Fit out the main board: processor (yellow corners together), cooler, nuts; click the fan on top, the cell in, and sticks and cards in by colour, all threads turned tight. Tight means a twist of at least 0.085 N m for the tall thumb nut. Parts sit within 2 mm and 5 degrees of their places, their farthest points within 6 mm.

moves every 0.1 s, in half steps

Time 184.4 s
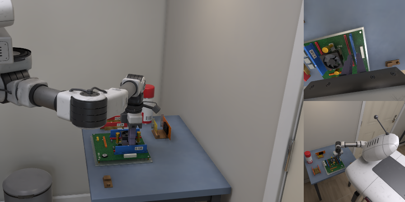C521 R489658564499600501523501403013e464593477

R486458539
R476480569
R466496594
R462500609
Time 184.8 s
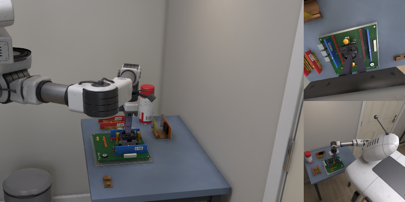C521 R484654576498600501523501403013e470590487

R459502616501500498500
R459502616e544508609
R459506616
R458512615
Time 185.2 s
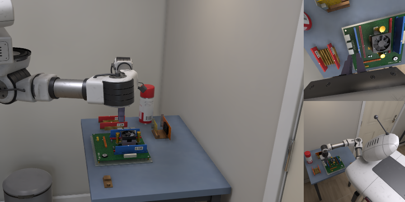C521 R475655604499600501523501403013e480590511

R460528609500498500500
R465538598
R476532569
R487516538
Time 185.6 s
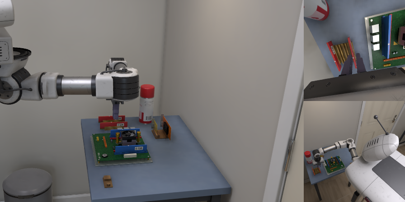C521 R469661621498600500524501403013e483594532

R495506514
hold
hold
hold
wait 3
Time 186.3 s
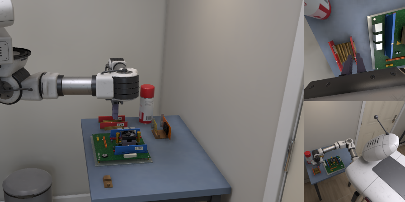C521 R468662623498600501524501403013e483594534

R497514498501502498500
R492530497501504498500
R492538497
R498536499
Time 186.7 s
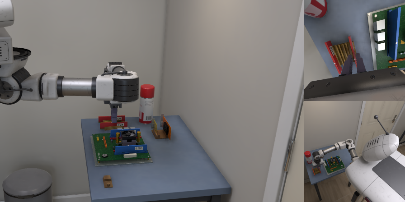C521 R467667622499600501522502403013e483596534

R500524500
hold
hold
R500498500500500500487
hold
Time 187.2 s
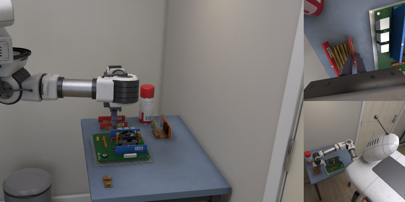C521 R467670622499600501522502403013e483598534

hold
hold
hold
hold
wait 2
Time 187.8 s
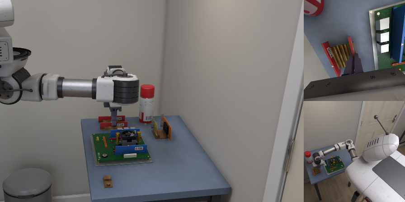C521 R467670622499600501522502403004e483598534

R500490500
R500474500
R500446500
R501424498
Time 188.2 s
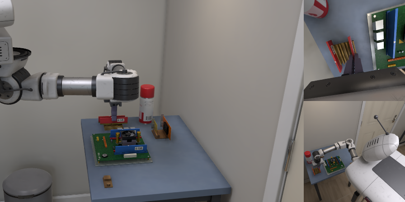C521 R467662622499600501522502403004e483595533

R502428494
R506450485
R521474461
R537490433500500503500
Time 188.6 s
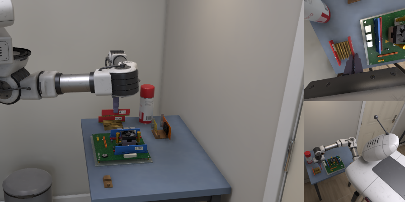C521 R469653618499600501522501403004e483589528

R547500408499500504500
R550502398
R546502407498500503500e480508409
R537506426
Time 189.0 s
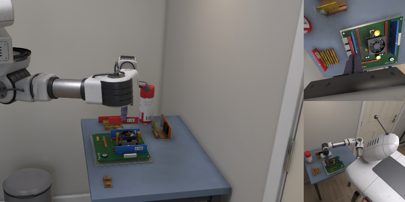C521 R480653597496600501522502403004e479589508

R523526455
R510544480
R501544496
R500532500
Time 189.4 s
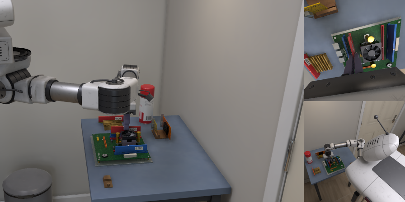C521 R482661593496600501522502403004e478593503

R500516500
hold
R500500500
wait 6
R499508502
R500514503499498502500
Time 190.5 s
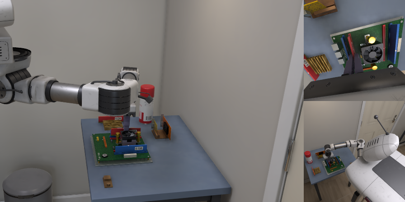C521 R482663593497600501522502403004e478594503

R502514501
R503510500
R502506501501500498500
R502504501502500497500
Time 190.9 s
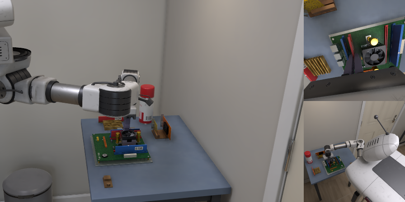C521 R482665593496600500523501403004e478596503

R502504501504500495500
R500504500
R500502500500500497500
hold
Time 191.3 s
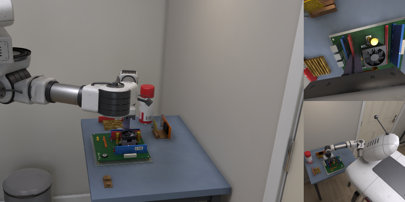C521 R482665593499600502523502403004e478595503

hold
hold
R500510500
R500518500
R500526500
